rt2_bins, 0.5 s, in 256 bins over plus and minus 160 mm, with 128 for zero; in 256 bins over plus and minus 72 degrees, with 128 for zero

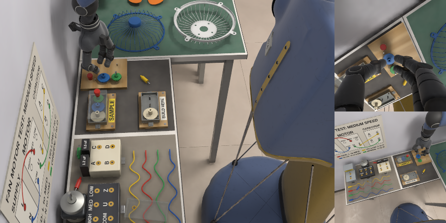R 678 -142 83, -3 -5 -100, -48 -88 6, 18, tips 0 -21 176, 15 19 178, -15 20 178. Base. Camera 403 841 1093, 3 -62 -79, -100 -5 0

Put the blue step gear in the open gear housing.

0 128 129 101 128 128 128 225 128 128 128 128 128 128 128 128 128 128 128 128
